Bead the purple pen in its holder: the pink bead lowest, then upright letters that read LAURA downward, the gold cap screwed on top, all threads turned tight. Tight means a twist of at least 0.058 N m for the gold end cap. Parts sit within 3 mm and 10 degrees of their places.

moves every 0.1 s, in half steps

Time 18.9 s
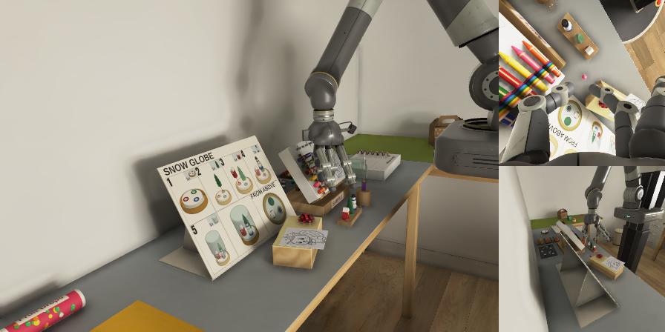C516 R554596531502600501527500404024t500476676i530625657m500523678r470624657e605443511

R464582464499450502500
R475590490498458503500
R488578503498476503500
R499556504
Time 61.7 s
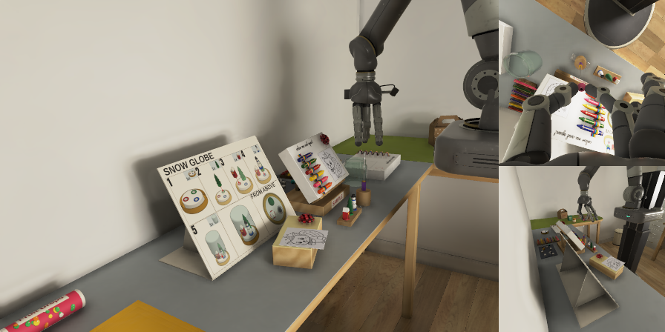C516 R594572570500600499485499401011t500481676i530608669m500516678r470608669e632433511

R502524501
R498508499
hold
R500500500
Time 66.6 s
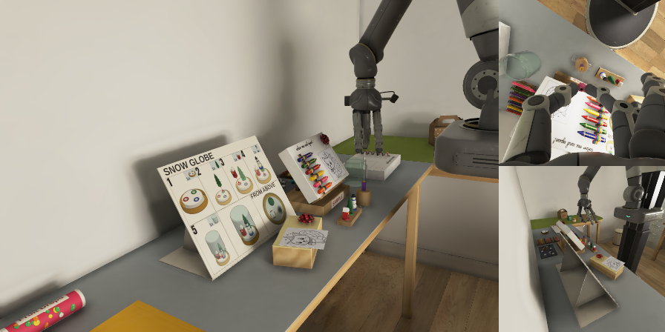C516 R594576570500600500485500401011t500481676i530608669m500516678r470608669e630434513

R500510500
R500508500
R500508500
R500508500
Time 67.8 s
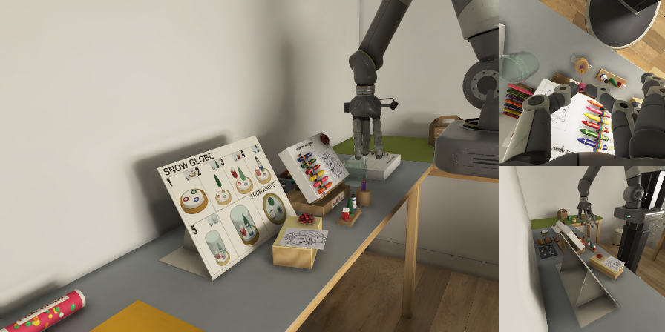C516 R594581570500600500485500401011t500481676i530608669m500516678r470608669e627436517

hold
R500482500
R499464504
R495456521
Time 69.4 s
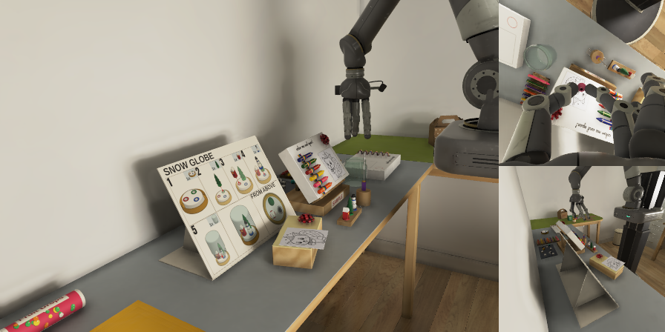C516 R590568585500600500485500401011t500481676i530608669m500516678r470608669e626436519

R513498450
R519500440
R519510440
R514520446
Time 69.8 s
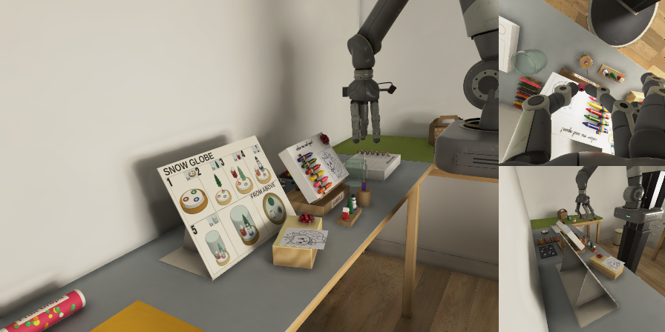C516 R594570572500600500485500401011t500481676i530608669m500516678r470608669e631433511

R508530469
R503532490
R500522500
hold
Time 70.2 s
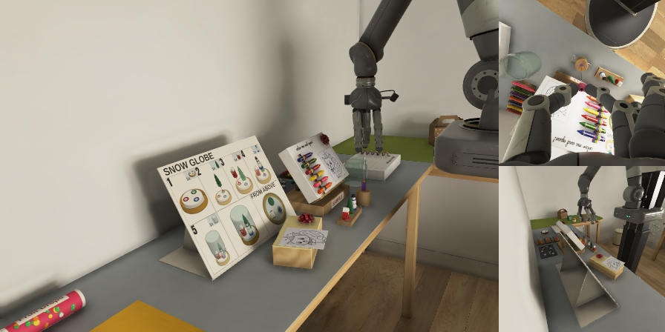C516 R594575570500600500485500401011t500481676i530608669m500516678r470608669e630434512

hold
hold
hold
R502504501
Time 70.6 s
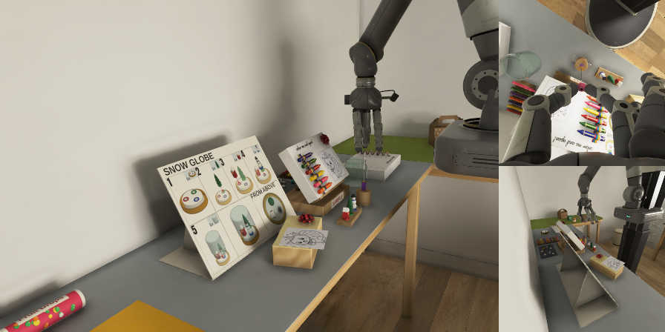C516 R594575570500600500485500401011t500481676i530608669m500516678r470608669e630434512

R502508501
R500512500
R500510500
R500508500
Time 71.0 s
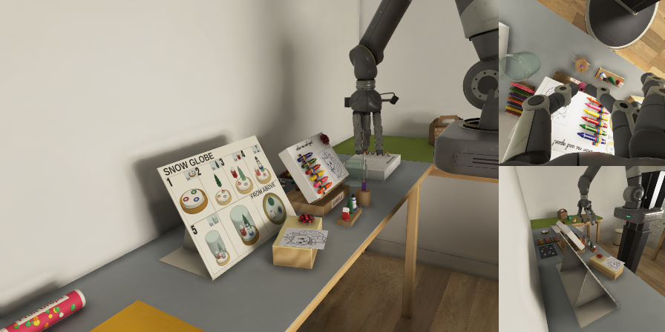C516 R594577570500600500485500401011t500481676i530608669m500516678r470608669e629434514

R500508500
R500508500
R500508500
R500508500
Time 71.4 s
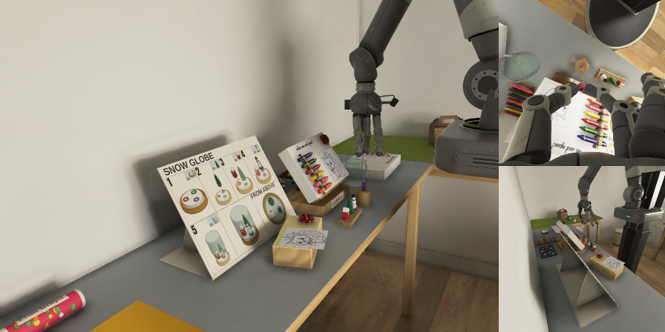C516 R594579570500600500485500401011t500481676i530608669m500516678r470608669e628435515

R500510500
R500510500
R500510500
hold
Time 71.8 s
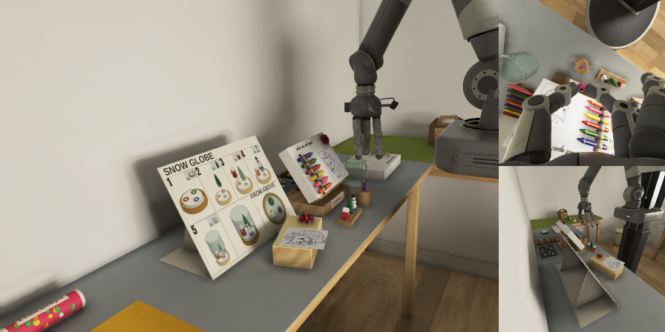C516 R594581570500600500485500401011t500481676i530608669m500516678r470608669e627436516

hold
hold
R500512500
R500526500
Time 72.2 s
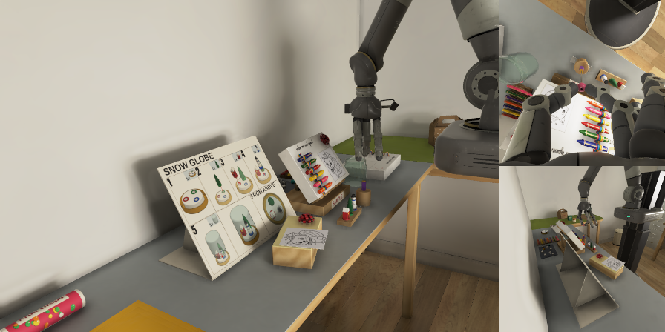C516 R594583570500600500485500401011t500481676i530608669m500516678r470608669e626436517

R500540500
R500548500
R502552501
R502552501
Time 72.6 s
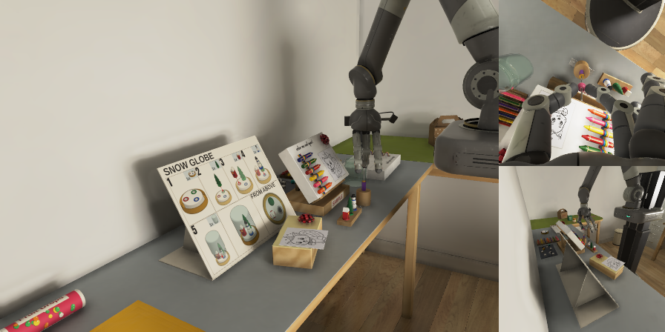C516 R594594570501600500485500401011t500481676i530608669m500516678r470608669e621440524

R500552500
R500548500
R500538500
R501524498
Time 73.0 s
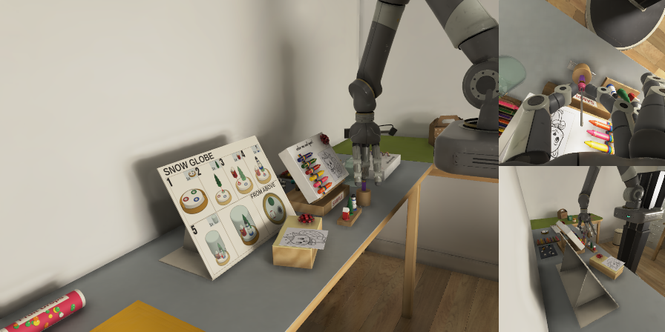C516 R594603570501600500485500401011t500481676i530608669m500516678r470608669e616445532

R501512498
hold
hold
hold
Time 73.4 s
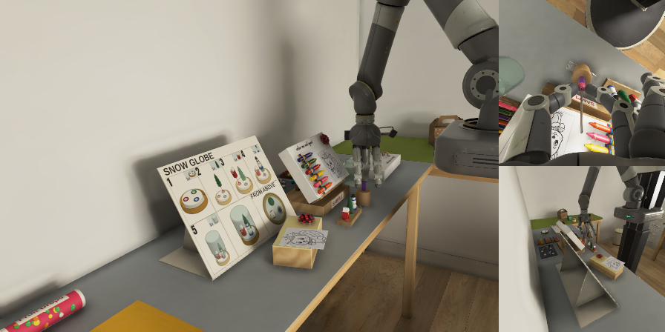C516 R594604570500600500485500401011t500481676i530608669m500516678r470608669e616446533

Rt500502499m500498499
Rt500499500m500499500
Rt500498500m500501500
Rt500497500m500503500
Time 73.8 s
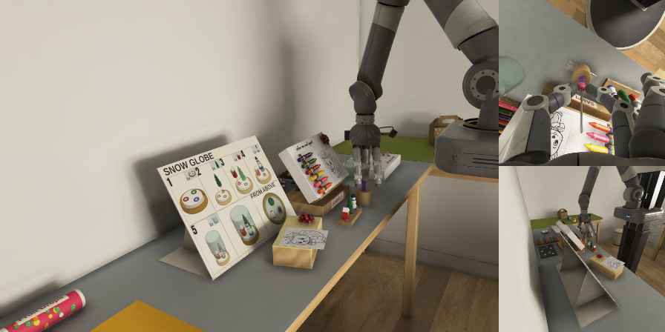C516 R594604570500600500485500401014t500480676i530608669m500517678r470608669e616446533

Rt500496500m500504500
Rt500496500i500505497m500505500r500505497
Ri500510493r500510493
Ri500512491r500512491
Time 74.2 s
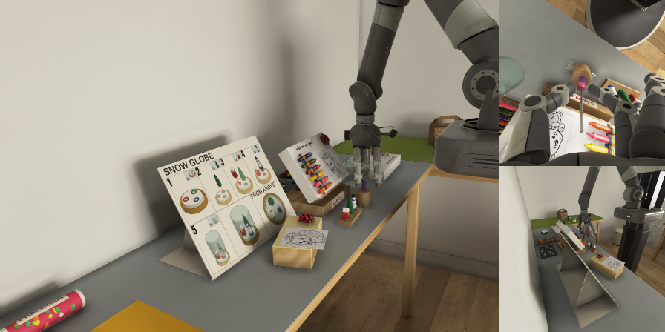C516 R594604570500600500485500401022t500476676i530615665m500521678r470615665e616446533

Ri500510492r500510492
Ri500507494m500501500r500507494
hold
Ri500503498r500503498
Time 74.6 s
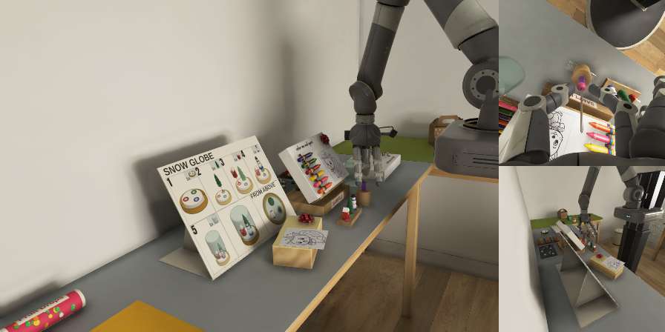C516 R594604570500600500485500401024t500476676i530623658m500522678r470623658e616446533

hold
hold
R500478500t500498500m500502500
R500452500
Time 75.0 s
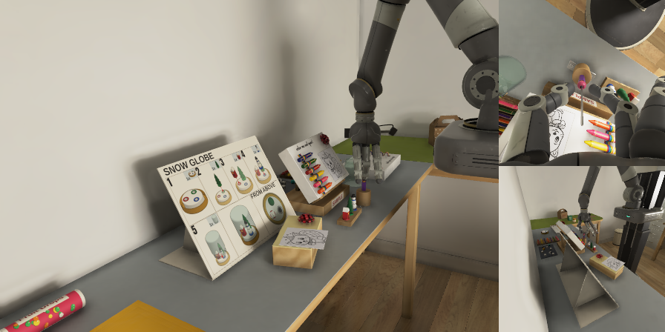C516 R594601570500600500485500401025t500475676i530625657m500523678r470625657e617445531

R500424500e532462442
R500404500e541458429
R493396503500502500500
R483400510498504499500
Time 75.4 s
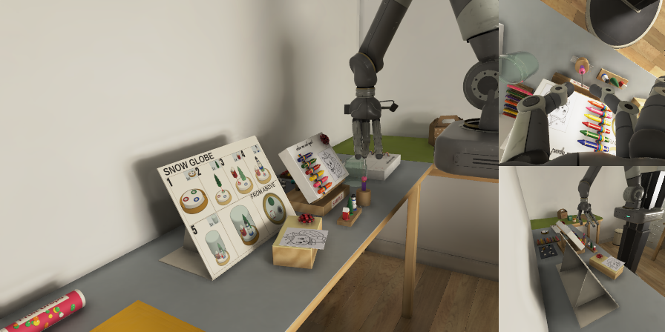C516 R593580570500600500484500401027t500474676i530625657m500524678r470625657e626436517

R454418523500512497500
R425434540499520494500
R409444545497522493500
R405448547498522496500
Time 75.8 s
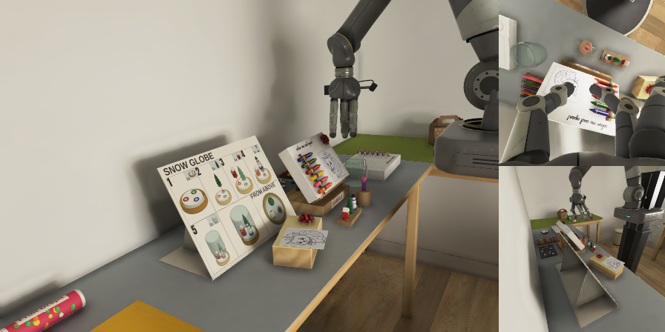C516 R577565578503600499470500404027t500474676i530625657m500524678r470625657e624436515

R404454549498524496500
R401464550498524496500
R394480552498524496500
R394498552499524494500
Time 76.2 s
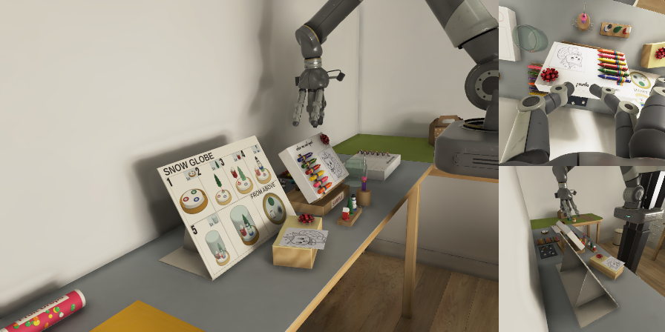C516 R555559589506600496453500412027t500474676i530625657m500524678r470625657e611444523

R401524550499524494500e412572548
R407548544498526496500
R414570537497526498500
R426586531497524498500
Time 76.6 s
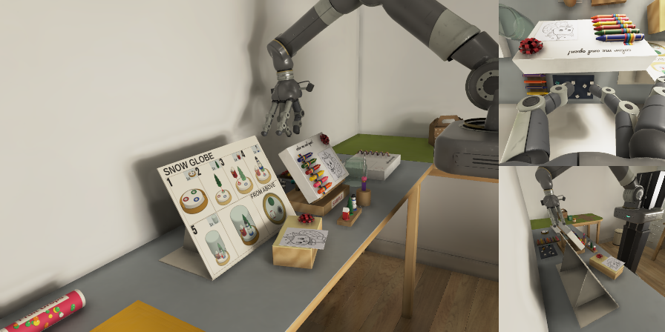C516 R535570598510599492437500422027t500474676i530625657m500524678r470625657e592462534

R436596521498522499500
R443604511498520499500
R450608504498520499500
R455610497497520498500
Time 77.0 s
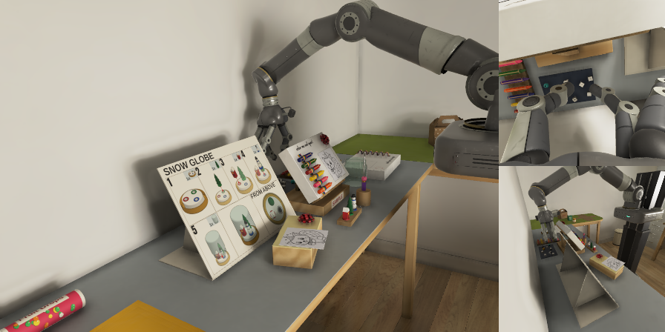C516 R523592600511599488425500434027t500474676i530625657m500524678r470625657e580483542

R460608491497520498500
R465602490498518499500
R475580490499512502500
R484558491499508502500
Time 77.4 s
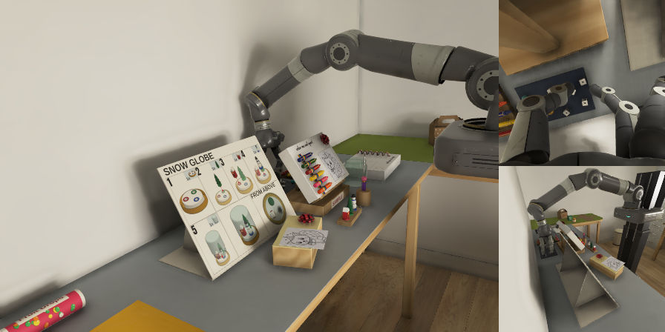C516 R516612597511598484418500443027t500474676i530625657m500524678r470625657e574502546

R492530497
hold
hold
hold
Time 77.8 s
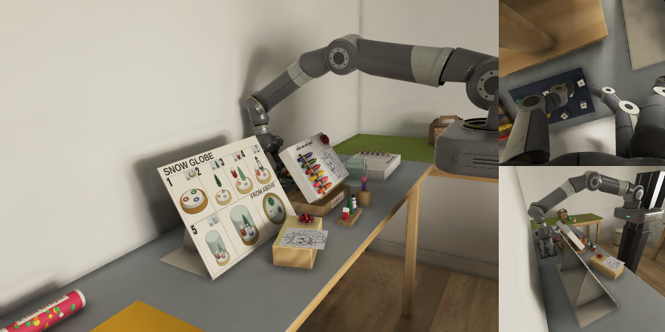C516 R516614597511598484417500444027t500474676i530625657m500524678r470625657e573506546

R501512498
R501524498
R500534500
R499538502
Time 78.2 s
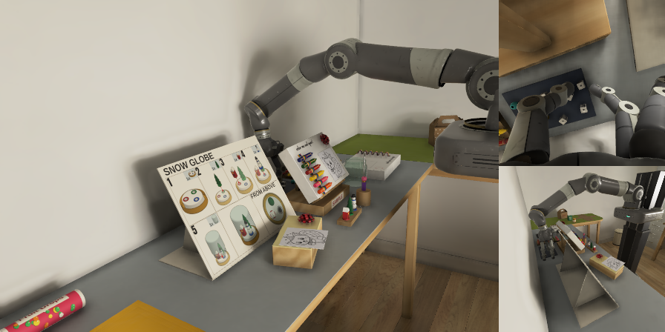C516 R516620597511598484417500444027t500474676i530625657m500524678r470625657e573508546

R500534500
R501524498
hold
R502502501
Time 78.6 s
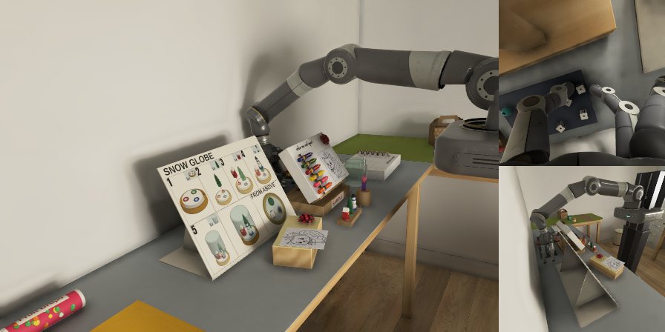C516 R516624597511598484417500444027t500474676i530625657m500524678r470625657e573512547

hold
Rt500505500m500496500
Rm500490500
Rt500505500m500495500
Rt500506500m500495500
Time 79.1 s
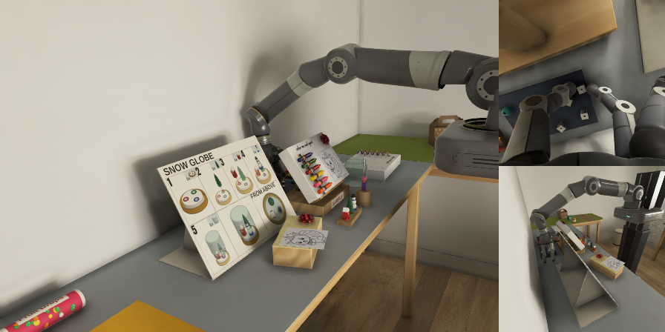C516 R516624597511598484417500444017t500478676i530625657m500518678r470625657e573512547

Rt500506500m500496500
Rt500502499m500497499
Rt500505498i500498502m500492497r500497502
Rt500507497i500493506m500488495r500493506
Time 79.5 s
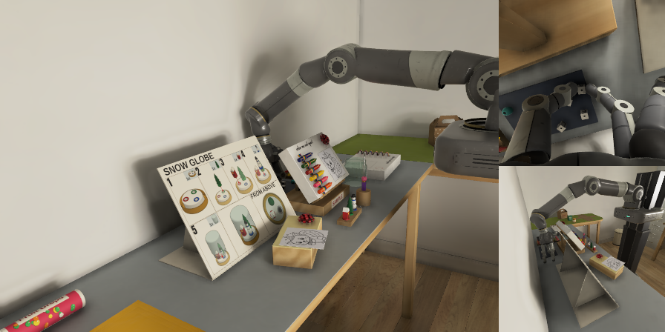C516 R516624597511598484417500444012t500480676i530624657m500516678r470624658e573512547

Rt500508497i500491508m500487495r500493506
Rt500508497i500491507r500492506
Ri500492506r500492506
Rt500507498i500493505m500491497r500492506
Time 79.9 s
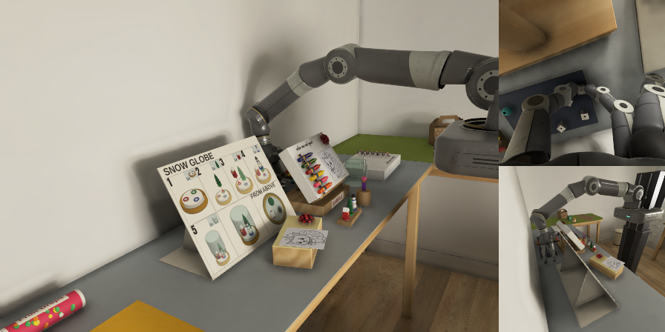C516 R516624597511598484417500444010t500481676i530611668m500515678r470614665e573512547

Rt500504498m500495498r500492505
R500498500i500502499r500492505
R499482502t500504499i500504497m500494498r500495503
R499462502i500505497r500496502
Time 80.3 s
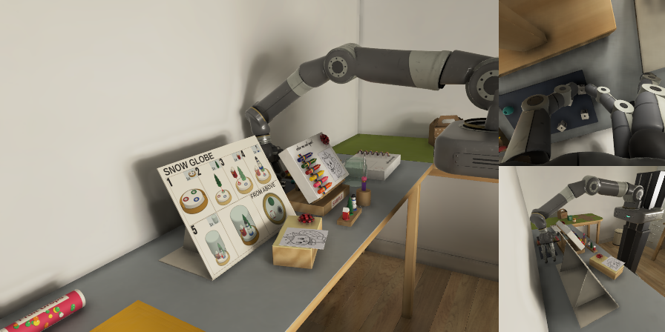C516 R516623597511598484417500444011t500481675i530609670m500516678r470605671e573511547

R505438503e503456490
R514422508498496499500e507448487
R523408512498492499500m500493497r500499500e515438493
R534406517498490499500t500505498i500500499m500491497r500497501
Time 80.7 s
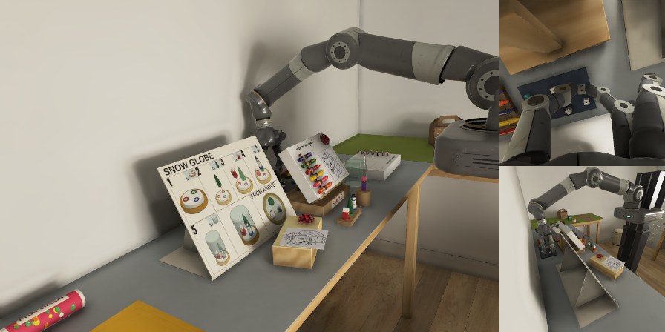C516 R519606599511598484419500441011t500481676i530610669m500516678r470602672e575499545

R538404515498490499500t500506497i500499500m500490496r500495502
R539406511500490497500t500507497m500488496r500495503
R541406505500488497500t500508497i500502499m500487495r500496502
R544406497498488499500t500509497m500486494r500497502
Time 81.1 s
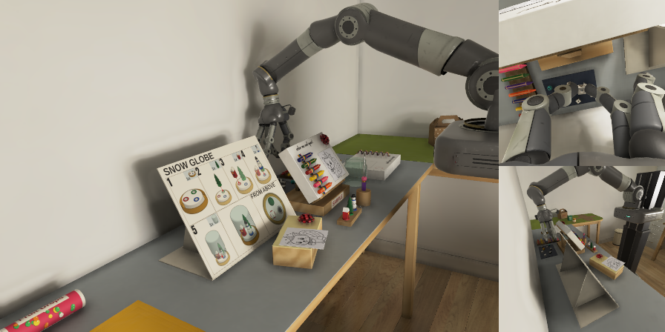C516 R527586601513598485424500435010t500481675i530604673m500515678r470597675e581483543

R546408486500490500500
R549412473500492500500r500498501
R551418460502492501500i500501499
R553426450503492500500
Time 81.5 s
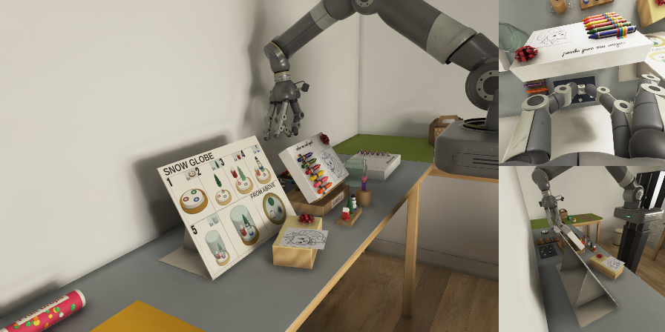C516 R538566596512598487429499430010t500482675i530607671m500515677r470595676e591464535

R559436441503492500500
R564450438500492500500
R569470434500490500500e555436441
R572490431498488499500
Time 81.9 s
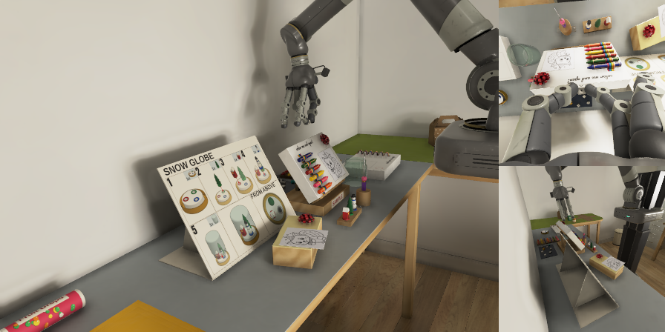C516 R552555583511599490434500425010t500482675i530603673m500515677r470594676e604447522

R569512427498486496500
R566530432498486496500
R555544436498486496500t500507498m500488496
R543550443498486496500t500508497m500487495
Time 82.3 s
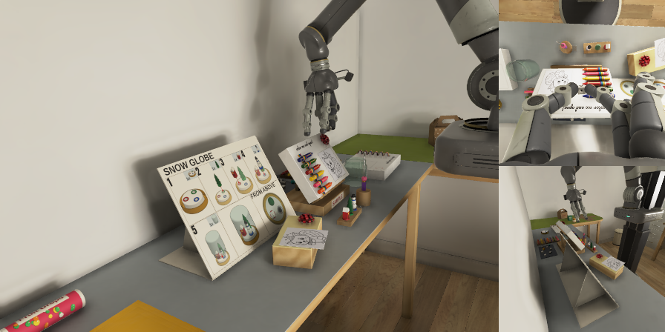C516 R566561568514599490442500419010t500481676i530603673m500515678r470594676e613439514

R530544455498490496500t500509497m500486495
R516534470497494498500
R508518486498496499500t500508497m500488495
Rt500504498m500493497
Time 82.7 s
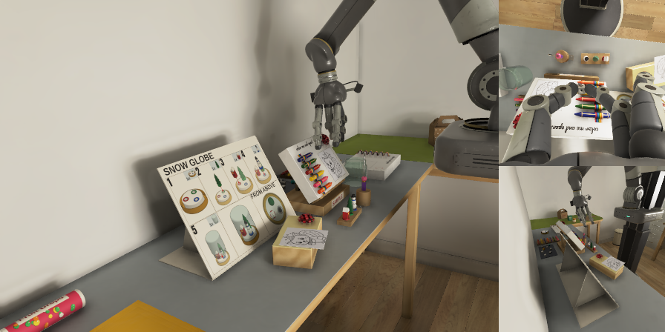C516 R571569561516598490447500415010t500481676i530603673m500515678r470594676e614439513

Rt500503499i500506496m500494498r500503499
Ri500507495r500505498
R503500502t500504499i500508495r500506497
R521500508500502500500
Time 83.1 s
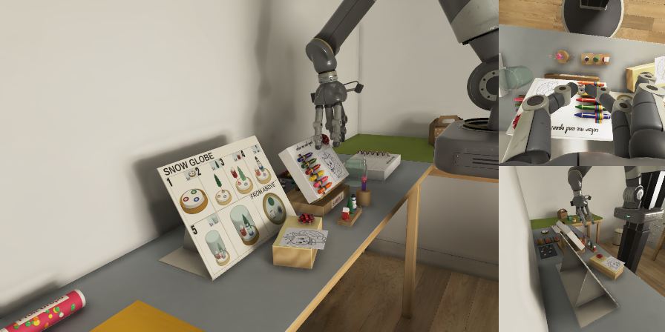C516 R571569561516598490447500415011t500481676i530607671m500515678r470599674e614439513

R543498516500504500500
R564496524500506500500
R576498527500506500500i500502498r500502499
R581504528500506500500
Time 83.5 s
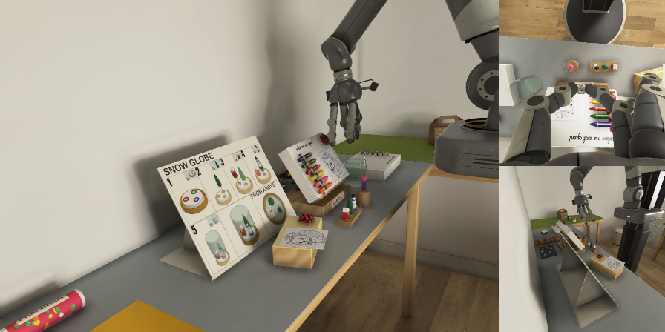C516 R586568566515598490443500418011t500481676i530609670m500515678r470602673e620437513

R573512528500506500500
R547528516498504499500
R520540507
R502528501i500506496
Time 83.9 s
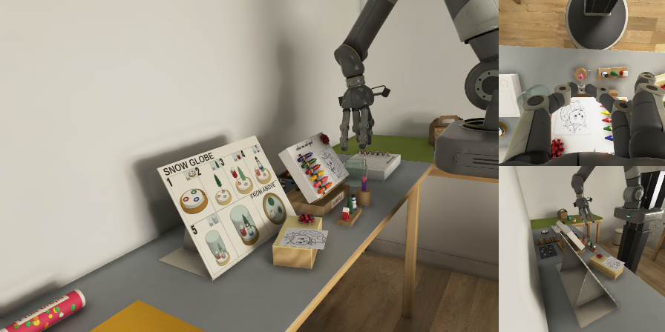C516 R594575570516598488441499419011t500481676i530606672m500515678r470602673e621438516

R500508500
hold
R500500500
hold
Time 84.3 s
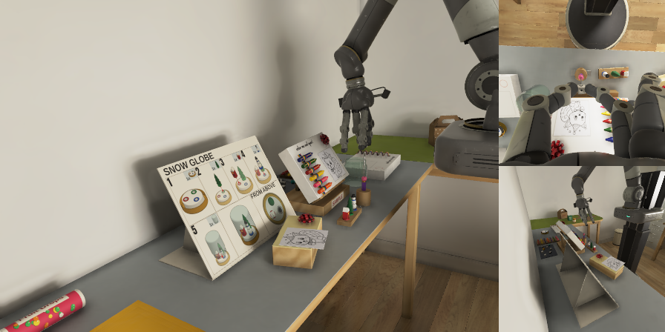C516 R594575569516598488441500419011t500481676i530610669m500515678r470602673e620438517

R499504502
R500508500
R500510500
R500510500
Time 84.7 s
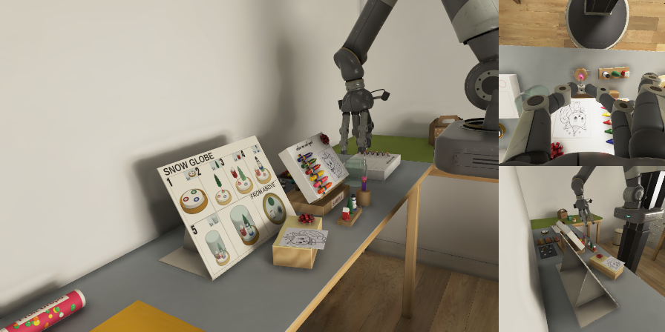C516 R594577570516598488441500419011t500481676i530610669m500515678r470602673e619439518

R500508500
R500508500
R500508500
R500510500
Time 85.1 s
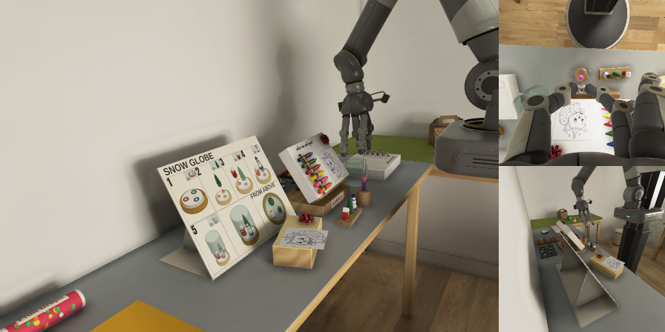C516 R594579570516598489441500419011t500481676i530610669m500515678r470602673e618439519

R500510500
R500510500
R500508500
R500508500
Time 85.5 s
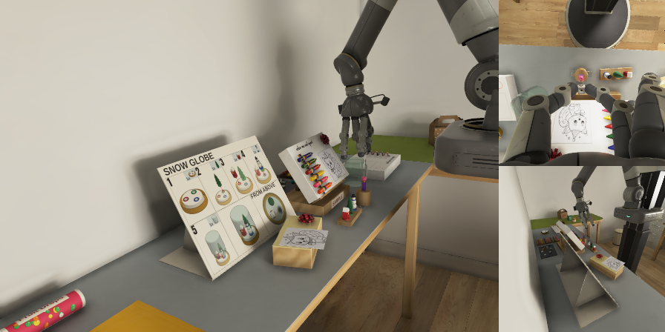C516 R594581570516598489441500419011t500481676i530610669m500515678r470602673e617440520

hold
hold
hold
R500514500
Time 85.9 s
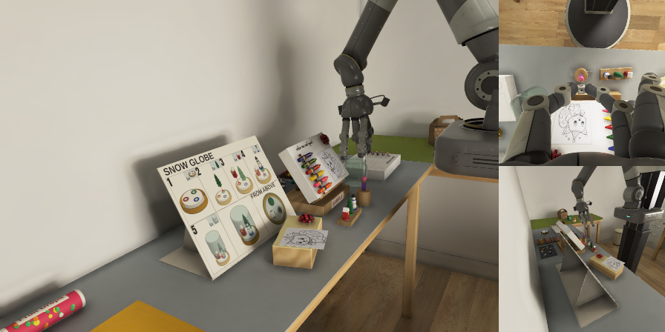C516 R594581570516598489441500419011t500481676i530610669m500515678r470602673e617440520

R500532500
R500546500
R500552500e469522522
R501556498m500493497
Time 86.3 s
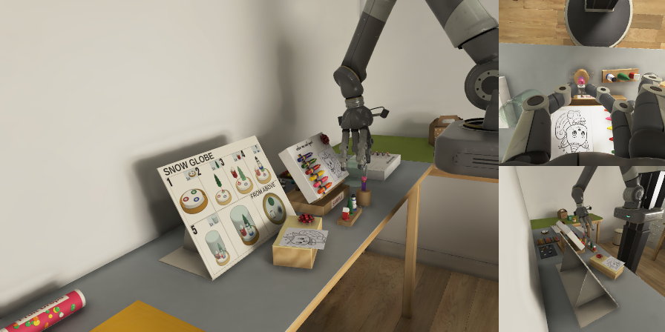C516 R594592570516598488441500419011t500481676i530610669m500515678r470602673e612444525

R501554498502500501500t500506498i500501499m500491497r500498501
R500544500i500499500m500490496r500496502
R500530500t500508497m500489495r500494503
R500514500t500507497i500501499m500490496
